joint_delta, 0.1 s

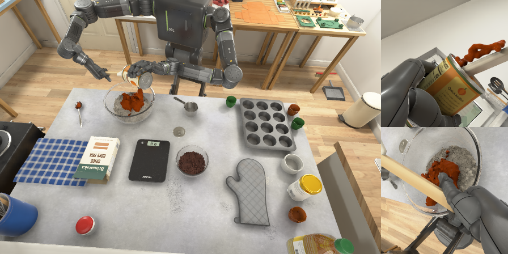R joints 88 56 -95 78 136 -82 28, 422 -230 186, -74 58 -35, 61 35 -71, 0, tips 65 98 75, 23 44 58, 5 45 53, -13 42 47, -28 38 45. L joints 61 30 -77 114 -43 -57 78, 545 -6 298, 94 -19 -27, -20 32 -93, 57, tips 17 -10 124, 21 -84 124, 4 -81 125, -12 -82 121, -28 -87 109. Torso joints 383. Base. Camera 1067 416 865, -55 -17 -82, -35 94 4

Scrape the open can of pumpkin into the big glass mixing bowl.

R490491501462530440494500t500497504i501501498m500502500r500501500l500500500 L492502497486442519521485t501460491i500523497m499511498r500504499l500501500
